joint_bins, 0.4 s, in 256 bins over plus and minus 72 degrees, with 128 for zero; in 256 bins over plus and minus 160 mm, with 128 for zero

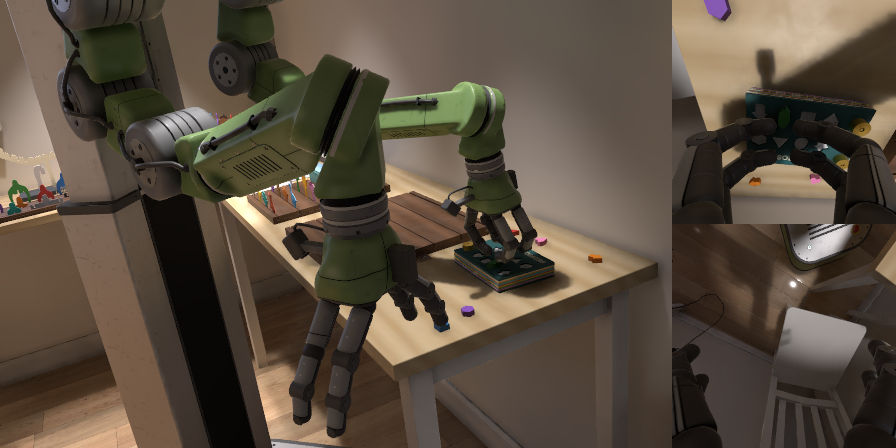R joints 27 -30 85 52 129 136 28, 415 -368 120, 0 0 -100, 29 96 0, 126, tips 19 -94 133, 18 94 134, -18 95 134, -18 -94 134. L joints -16 -23 71 45 28 -108 4, 484 114 23, 10 10 -99, -69 73 0, 15, tips 18 16 130, 18 -16 131, -18 -14 131, -18 14 131. Torso joints 724. Base. Camera 593 -839 454, -36 87 -34, 93 33 -16

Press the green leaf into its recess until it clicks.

128 128 128 128 128 128 128 255 128 128 128 128 128 128 128 128 128 128 128 128 130 130 127 126 131 128 126 7 128 123 129 128 133 128 128 132 128 128 123 128 128 128 128 128
